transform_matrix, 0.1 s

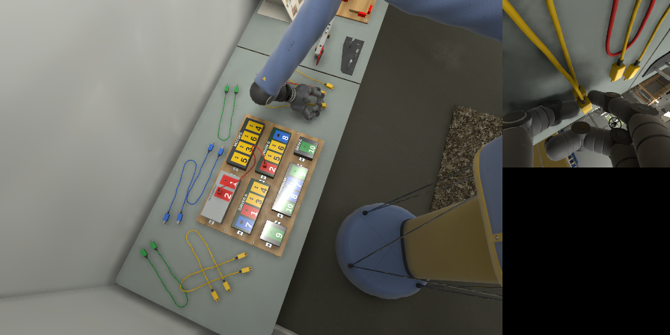R 487 -531 877, -75 -16 -64, -31 -78 55, 0, tips 0 -20 165, 15 11 175, -15 -26 118. Base. Camera 703 134 2005, 6 -32 -95, -100 -4 -5
matrix: 0.584 -0.306 -0.752 0.487 -0.611 -0.776 -0.158 -0.531 -0.535 0.552 -0.640 0.877; gripper: 0.000; thumb: 0.000 -0.020 0.165; index: 0.015 0.011 0.175; middle: -0.015 -0.026 0.118
base: 0.000 0.000 0.000

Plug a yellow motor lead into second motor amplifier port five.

matrix: 0.582 -0.305 -0.754 0.487 -0.614 -0.773 -0.162 -0.531 -0.533 0.557 -0.637 0.880; thumb: 0.000 -0.020 0.166; index: 0.015 0.008 0.174; middle: -0.015 -0.025 0.118
